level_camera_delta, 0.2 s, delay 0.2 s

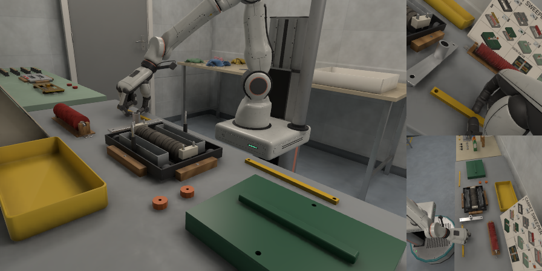R -260 328 1053, -1 100 -1, -75 -1 -66, 0, tips 24 51 154, 26 81 156, 10 64 89, -15 61 79, -31 59 72. Camera 1145, 1 35 93, 100 -4 0

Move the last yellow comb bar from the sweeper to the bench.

R500501500500500500505t500496500i500504500m500500500r501499500l501500500
